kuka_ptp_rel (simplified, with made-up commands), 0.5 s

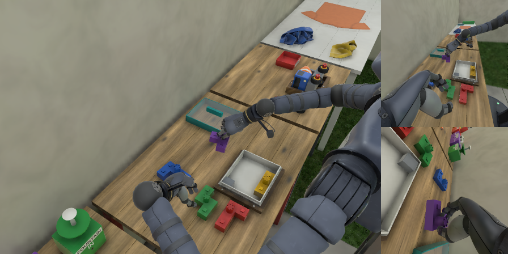R joints 43 41 -67 100 37 -41 -24, 572 -115 122, 53 -15 -84, 27 96 0, 20, tips 15 30 124, 24 66 125, 5 65 125, -10 42 56, -22 42 51. L joints 9 60 -1 104 106 -85 -18, 401 301 264, -39 -37 -84, -69 73 0, 34, tips 15 -22 124, 24 -71 125, 6 -71 125, -10 -41 65, -21 -39 60. Torso joints 790. Base. Camera 50 727 1054, 48 -56 -67, -75 -67 2

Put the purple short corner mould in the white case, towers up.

R: PTP_REL {A1 8.77, A2 7.20, A3 -11.25, A4 -0.99, A5 36.79, A6 9.43, A7 -38.82}
R: GRIP(5.6)
L: PTP_REL {A1 -0.01, A2 0.01, A3 0.01, A4 0.06, A5 -0.01, A6 0.02, A7 0.05}
L: GRIP(34.1)
